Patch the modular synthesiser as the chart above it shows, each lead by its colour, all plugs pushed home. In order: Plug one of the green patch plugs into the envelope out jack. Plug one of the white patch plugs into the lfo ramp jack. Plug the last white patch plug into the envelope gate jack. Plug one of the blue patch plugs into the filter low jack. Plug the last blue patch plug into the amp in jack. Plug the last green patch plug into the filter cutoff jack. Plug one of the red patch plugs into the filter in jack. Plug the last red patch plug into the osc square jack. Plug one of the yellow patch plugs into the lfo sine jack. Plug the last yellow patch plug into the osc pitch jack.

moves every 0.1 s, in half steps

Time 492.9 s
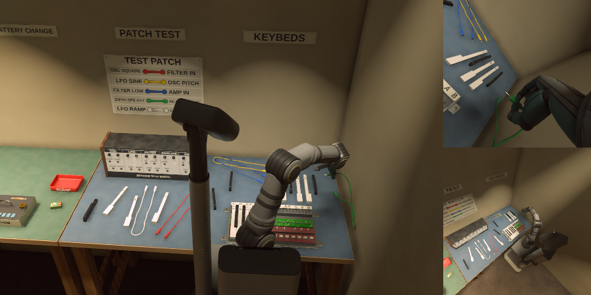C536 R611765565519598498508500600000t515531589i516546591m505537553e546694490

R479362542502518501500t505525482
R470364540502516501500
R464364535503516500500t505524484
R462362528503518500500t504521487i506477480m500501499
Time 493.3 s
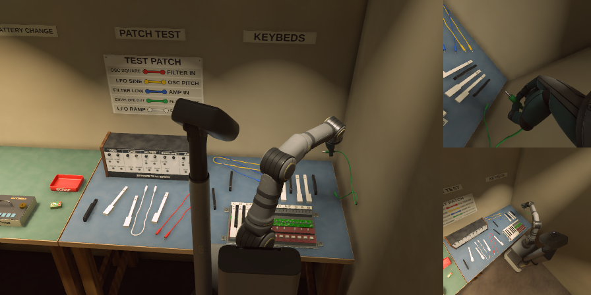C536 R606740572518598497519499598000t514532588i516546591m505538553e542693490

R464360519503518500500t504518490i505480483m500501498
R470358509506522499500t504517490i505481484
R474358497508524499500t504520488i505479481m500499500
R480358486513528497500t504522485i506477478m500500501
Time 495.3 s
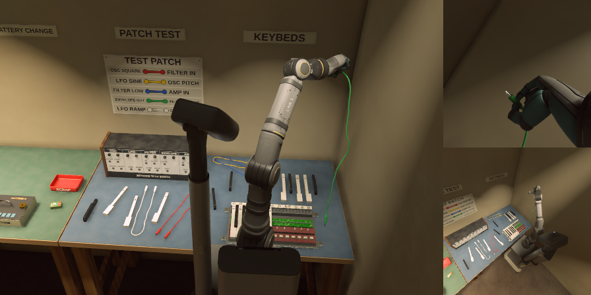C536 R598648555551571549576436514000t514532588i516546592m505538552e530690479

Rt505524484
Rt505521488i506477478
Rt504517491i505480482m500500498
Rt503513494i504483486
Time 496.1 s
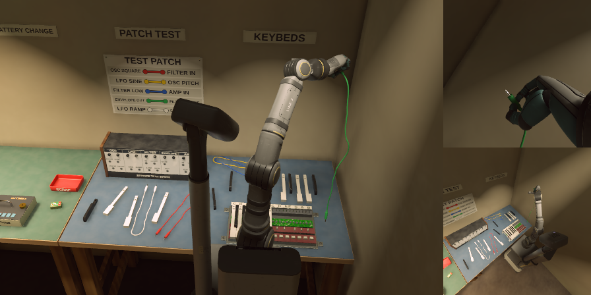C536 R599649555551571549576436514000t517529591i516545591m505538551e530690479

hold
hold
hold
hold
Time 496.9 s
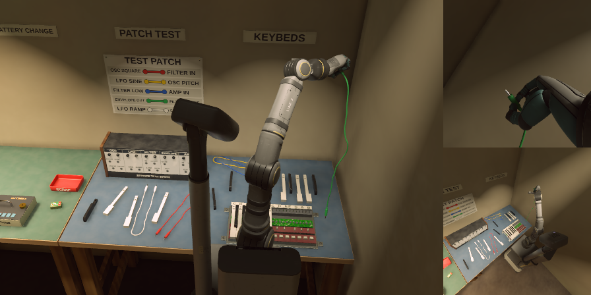C536 R599649555551571549576436514000t517529591i516545591m505538552e530690479

B497516500
B496526500
B495535499
B494543499
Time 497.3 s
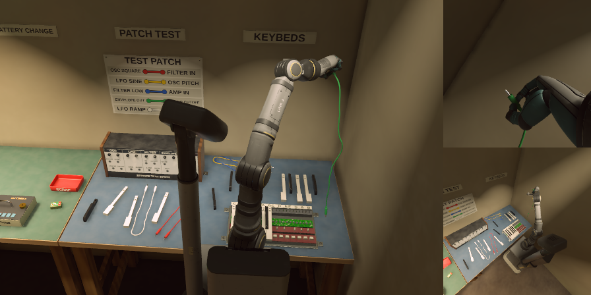C536 R590649554551571549576436514000t517529591i516545591m505538552e521690478

B492550499
Rt500514493m500500501 B491556500
B490562499
B489567499
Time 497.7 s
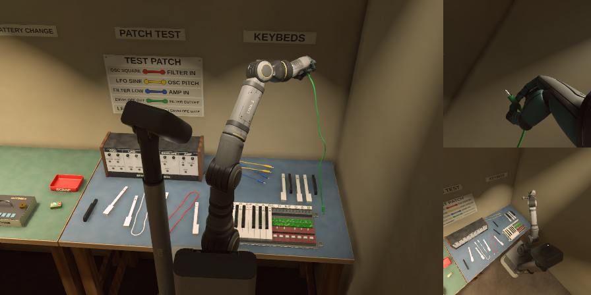C536 R568649552551571549576436514000t516529591i516545591m505538552e499690476

B489571499
B489574499
B489575499
B488575499
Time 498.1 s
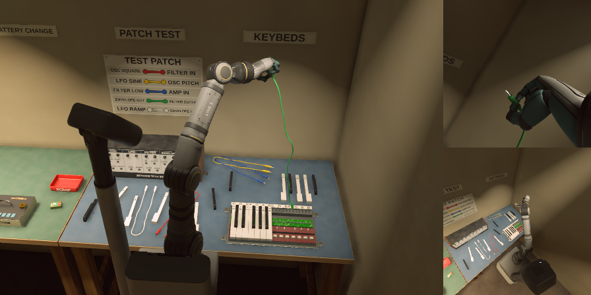C536 R538649549551571549576436514000t516529591i516545591m505538553e469690473

B488574499
B489572499
B490569499
B490565499
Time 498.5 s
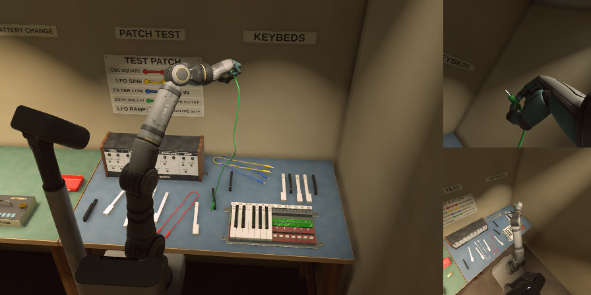C536 R509648546551571548576436513000t516529591i516545591m505538553e440690470

B491560499
B492553499
B493546499
B494538499
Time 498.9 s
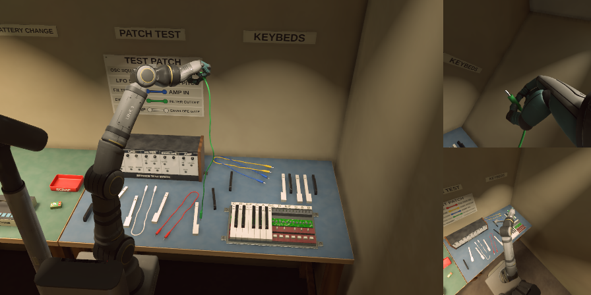C536 R487648544551571548576436513000t516529591i516545591m505538553e418690468

Rt501514492i503488492 B495530500
B496521500
B498513500
hold
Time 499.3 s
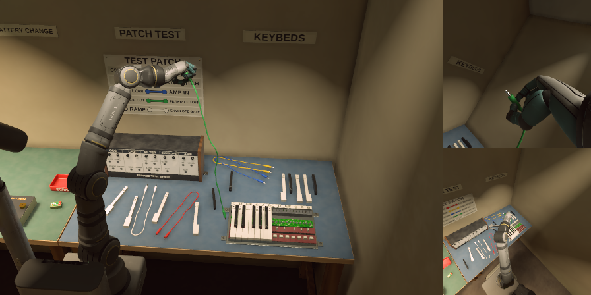C536 R477648543552571548576436513000t516529590i516545591m505538553e408690467

hold
hold
hold
hold
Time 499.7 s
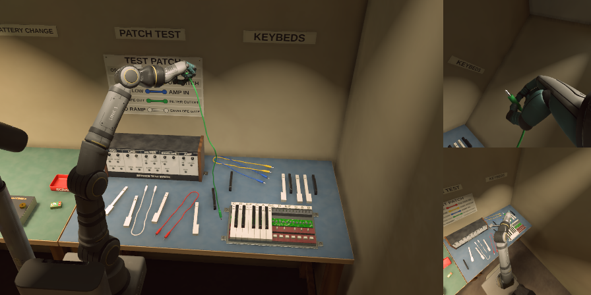C536 R477649543551571548576436513000t516529590i516545591m505538553e408690467

hold
hold
hold
hold
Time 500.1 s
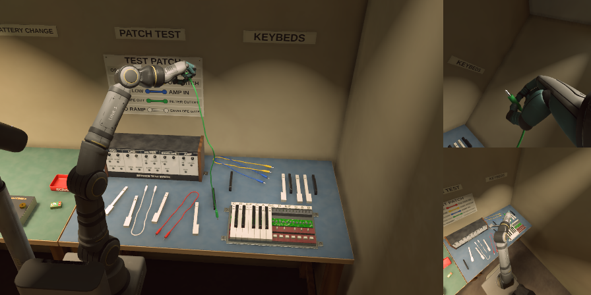C536 R477649543551571548576436513000t516529590i516545591m505538553e408690467

hold
hold
R502518501495498506500
R502540504487498513500
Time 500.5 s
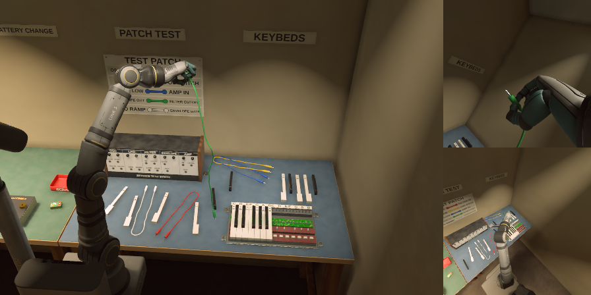C536 R477649543551571548576437514000t516529590i516545591m505538553e408690467

R496572512478496524500
R484596520470496530500
R462612528467496538500
R442618530464498541500t500517490i503485490
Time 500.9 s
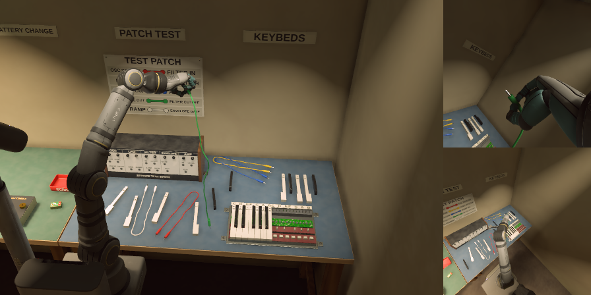C536 R476661545541582540583448522000t516529590i516545591m505538553e408690467

R422614529463500542500t501519487i504483488
R412610526462504541500t502522485i505481485
R403602524460506540500t503523483i505479482
R399596523461508535500t504525481i506477479
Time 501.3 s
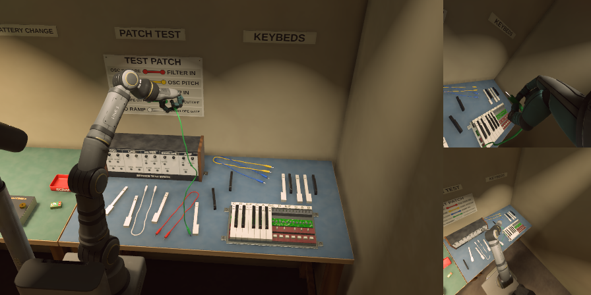C536 R460682549518597519593477529000t514531589i516546591m505538553e408690470

R403584522462508531500t505525480i506476477
R412574519467508525500t506525481
R430558513472508519500t507524483
R446546510480506512500
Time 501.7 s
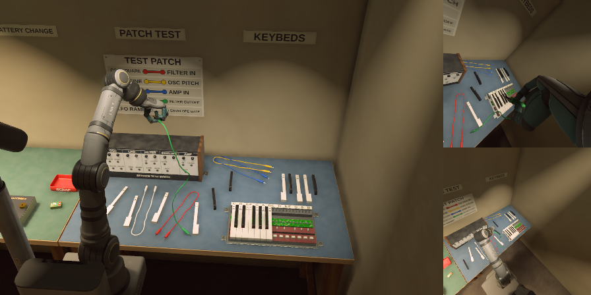C536 R445695551504600499596497528000t510533587i516546591m505538553e408691476

R467528506487504507500t509521486i506476478
Rt510517490i505479482m500500499
Rt511514494i504483487m500501498
Rt506511497i501493498m500500499
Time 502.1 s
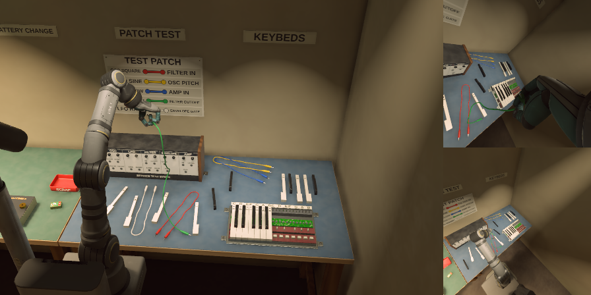C536 R440699552501600493597501526000t510538585i518535585m505539551e408691478

Rt507513495i502491496m500499500
Rt508516492i503489492m500499501
Rt508516490i503489489
Rt508516489i503488489
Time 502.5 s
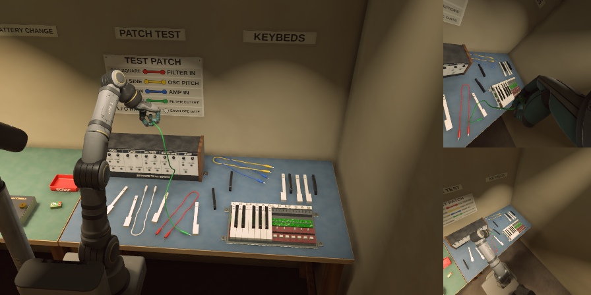C536 R440699552501600493597501526000t510539588i518534587m506539551e408691478

Rt508516489
Ri503489489
hold
R503510503500502500500t508516488
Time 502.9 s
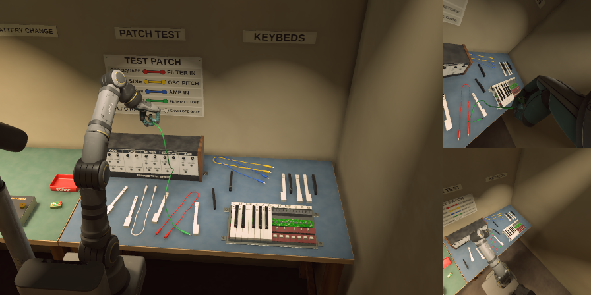C536 R440699551501600493597501526000t510540588i518533586m506539551e408691478

R508532506
R513562513500504500500
R518596519503508500500m500499502
R522620523503510500500
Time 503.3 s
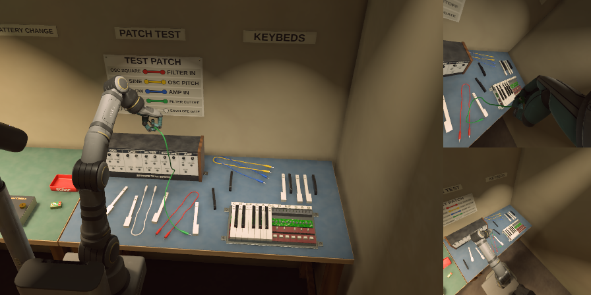C536 R442707553501600493597501524000t510540588i518532586m506539551e408691476

R525634526503512500500t508517487i503489489
R528636525502512501500t509519484i504487486
R531638525502512501500t510521481i504486484
R534638525504512501500t505496502i498512507m500499503
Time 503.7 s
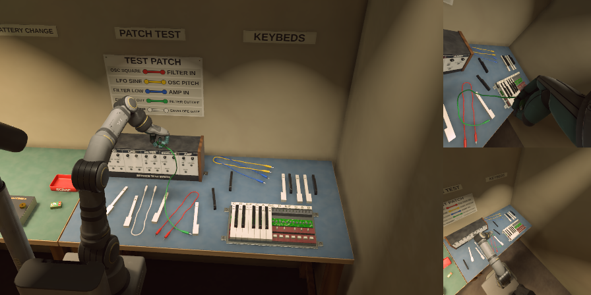C536 R446729557500600494599501517000t510541588i519526580m506538551e408691476

R538636526504514501500t511522479i502493495
R541636526504516501500t511523477
R544634525503518500500i502492492m500500501
R543634527504516498500
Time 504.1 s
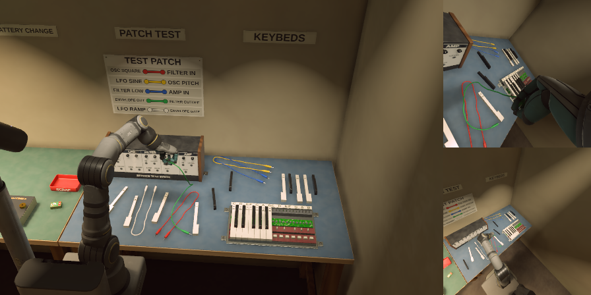C536 R452751562499600496600501509000t510543589i519525581m505539552e411692483

R538634533504516498500
R527634540503514500500i502494494
R518634548503512500500
R506632553503512500500
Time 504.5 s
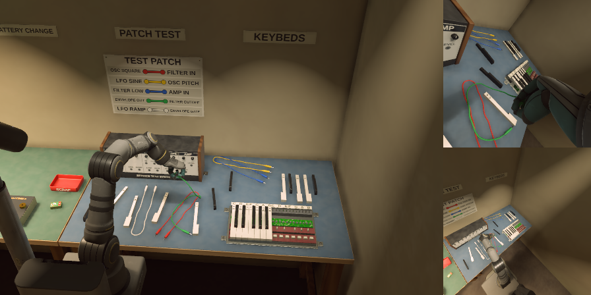C536 R457774568499600497600501500000t510543589i520525580m505539552e414698495

R496630559503510500500
R487628564503510500500e514574588
R481626567503508500500e510584586
R480620566503506500500e507588578
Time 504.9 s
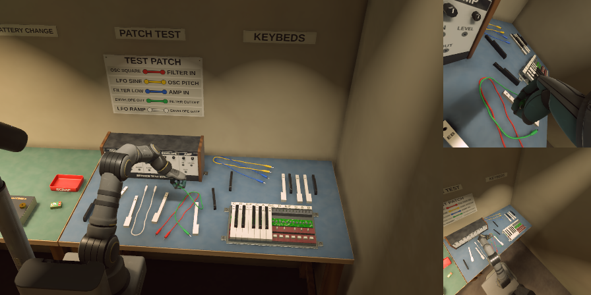C536 R456792576499600498600501495000t510543589i520524580m505539552e416710510

R479610560e501588568
R483592550
R485572537
R490548525
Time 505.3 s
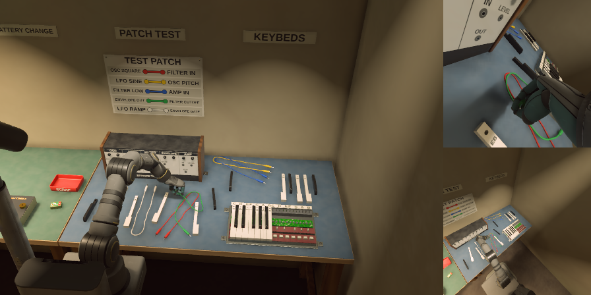C536 R453811587499600499600500492000t510543589i520524580m505539552e416724520

hold
Rt510520479i501495495m500499501
Rt509518483i501497498m500499500
R500500500t508515486i500499500
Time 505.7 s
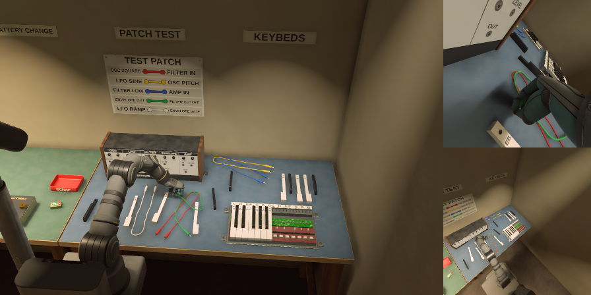C536 R452815588500600499600500493000t510543589i519524581m505539552e416726522

Ri500499499
hold
Rt507509490i499505502m500500502
Rt505495498i497519509m500496505
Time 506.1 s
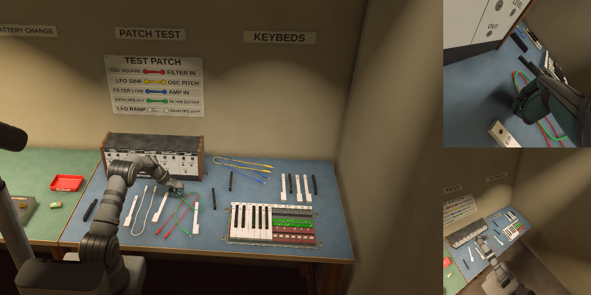C536 R452815588500600499600500493000t510543589i519526580m505540552e416727522

Rt503482502i496528511m500498507
Rt502479501i496526511m500498510
Rt503484500i496523508m500500509
Rt504492500m500500507
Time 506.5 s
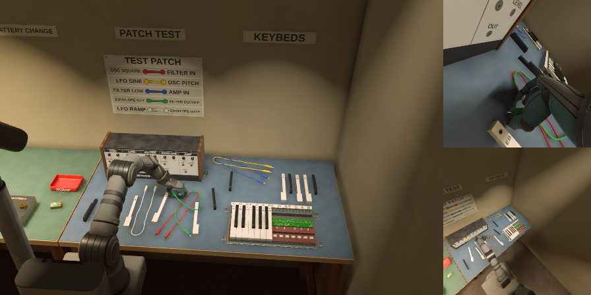C536 R452815588500600499600500493010t513523590i515554591m506537562e416727522

Rt502497500m500500502
Rt501500500
Rm500500499
hold
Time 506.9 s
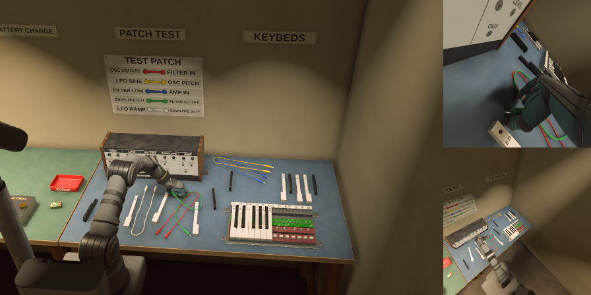C536 R452815588499600499600500493012t514522591i514557591m506537563e416726522

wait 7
R500498497
hold
hold
hold
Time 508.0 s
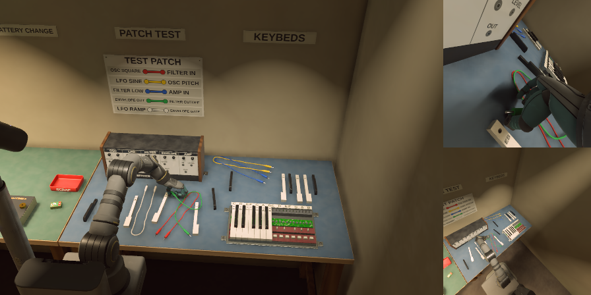C536 R452815588500600499600500493012t514522591i514557591m506537563e416726522

R507496501t500497500i500502500
R513492500t499492500i499508500
R517488501t499487501i499513501
R520488501t499484507i499516508
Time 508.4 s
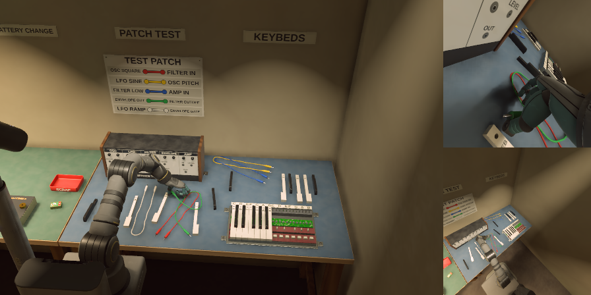C536 R454813588499600499600501493026t513513591i513567592m506537563e417726521

R517488501t499485511i499517513
R516490500t501486512i500511512
R512492502
R510494500t500496503i500502501
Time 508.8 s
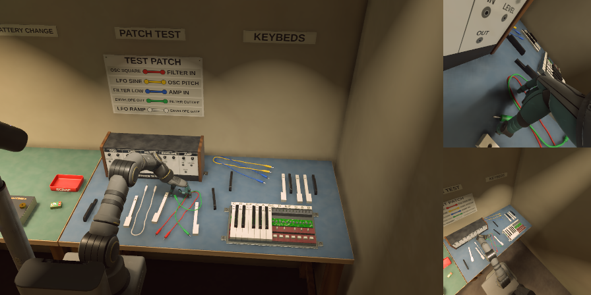C536 R456812588499600499600501493050t514496605i513581606m506537563e418726521

Rt499499500
hold
hold
Rt500499500
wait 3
R500470500t500502500i500497499
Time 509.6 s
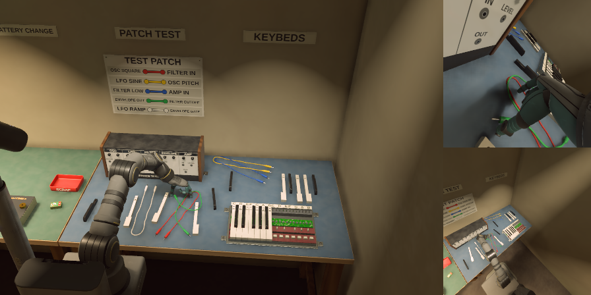C536 R456812588499600499600500493052t513495604i512583605m506537563e418726521

R500436497506498499500t500506496i500491491
R496390489521488499500t500511490i500487486
R490362477540478499500t500512487i501490488
R486344466558466501500t500510489i501491493
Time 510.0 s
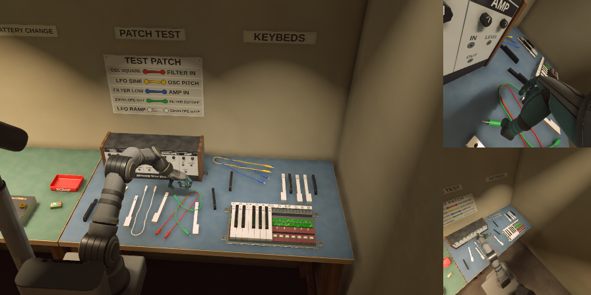C536 R456798588500600509600500498033t513507597i513569593m506537563e416714513

R481340456570460505500t500510494i501490498
R481348454572458510500t501509498i501489500
R481360454567460513500t501511499i500495500
R483382463552468512500i500495500
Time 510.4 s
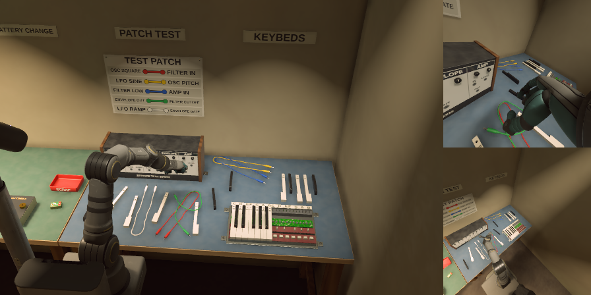C536 R453772582490589545598500521017t514518591i514558592m506537563e412694487

R487406471538476510500t500503498i501494497m500500499
R491442485522486505500t499494500i500498500
R497470495t500498500
Rt501502501
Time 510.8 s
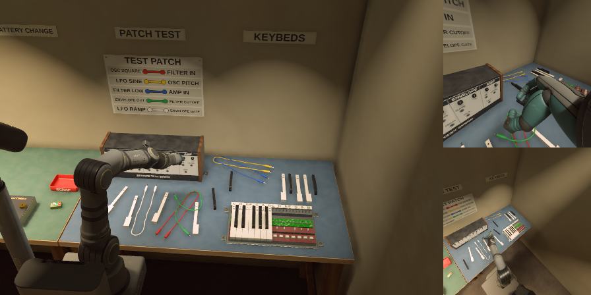C536 R451760578481579558595500531015t513518590i515555591m506537562e410690475

Rt501504500
Rt501504499i501496499
Rt501513494i503486493m500500498
Rt500501500i500501500m500500501
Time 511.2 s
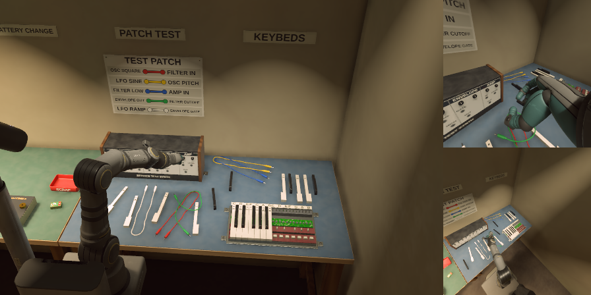C536 R451759579481579558595500531006t515525589i516551590m506537562e410690475

Ri499505502m500500501
R502502501
hold
hold
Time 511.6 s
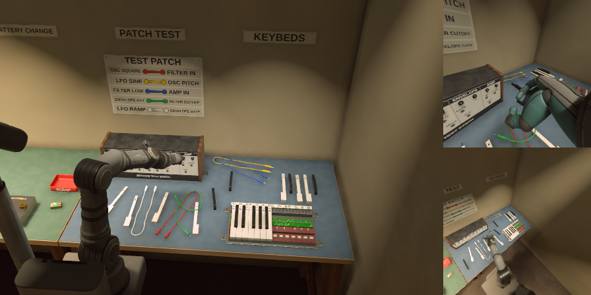C536 R451760579481579558595500531010t514524590i515556592m506537562e410690475

hold
hold
R500506500e501506498
R500516500e501518498
R500530500e501532498
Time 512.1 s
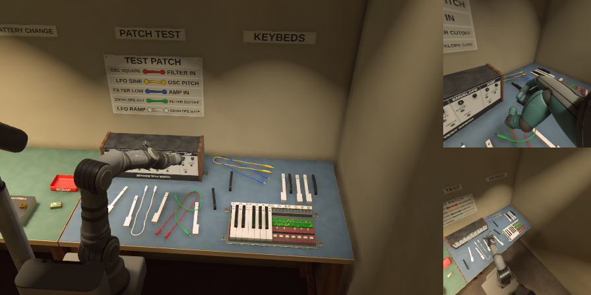C536 R451760579481579558595500531010t514523590i515556592m506537562e410691475

R502544501e500544500
R500556503e500552503
R500568503e502556507
R500566500e502556504
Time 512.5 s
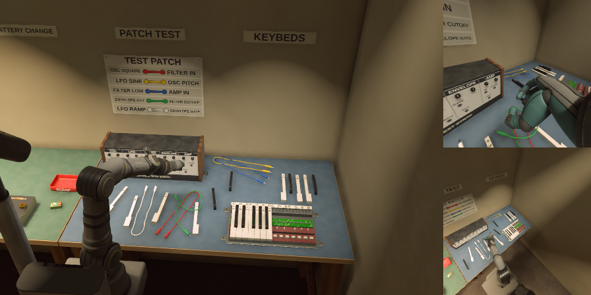C536 R451769579481579558595500531010t514523590i515556592m506537562e410699476

R500562500e500556503
R500556500e500556500
R500556500e500556500
R502554501e500556500
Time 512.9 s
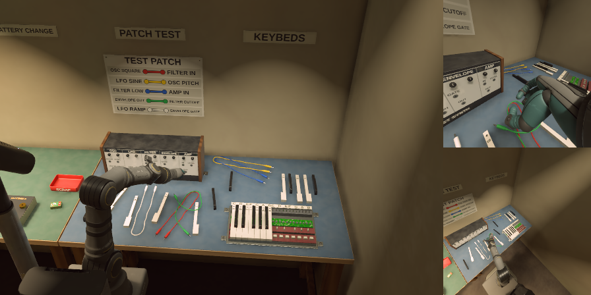C536 R451779579481579558595500531010t514523590i515556592m506537562e410708476

R502554501e500556500
R502554501e500556500
R500556500e500556500
R500556500e500556500
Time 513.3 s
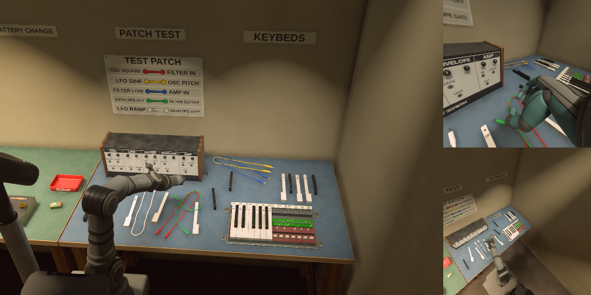C536 R451788579481579558595500531010t514523590i515556592m506537562e410717476

R500554500e500556500
R502556501e500556500
R502554501e500556500
R502556501e500556500
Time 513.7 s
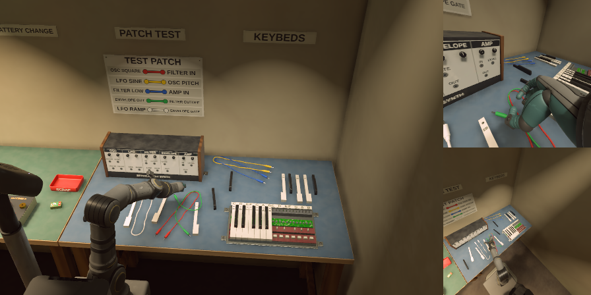C536 R451797579481579558595500531010t514523590i515556592m506537562e410727476

R500556500e500556500
R500554500e498556499
R500544500e499554494
R500532500e499544494
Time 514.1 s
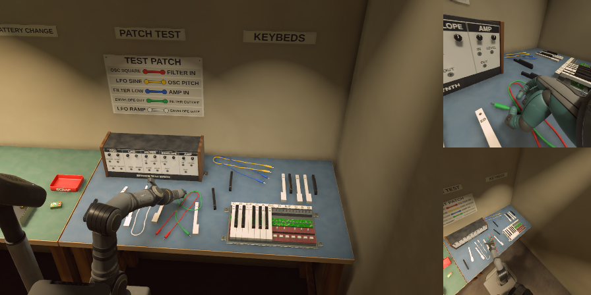C536 R451806579481579558595500531010t514523590i515556592m506537562e410736476

hold
hold
hold
R502500501
hold
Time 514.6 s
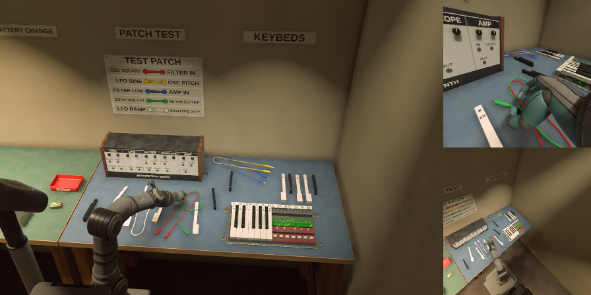C536 R451808579481579558595500531010t514523590i515556592m506537562e410739475

hold
R501504518502504501500t500502500i500498500
R499512536502508501500t501506498i501494498m500500499
R499524546500512500500t500502500i500498500m499500500
R499534543500512500500t501507497i501493497m500500499
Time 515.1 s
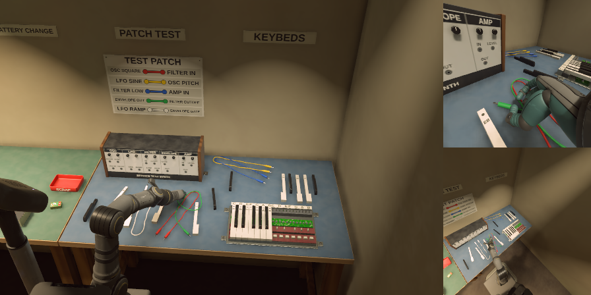C536 R451809583482579559596500528005t515527589i515552591m505537562e411740479

R499540530500510500500t500498501i500501501m500500501
R501540518t500498501
R501530508
R500516503
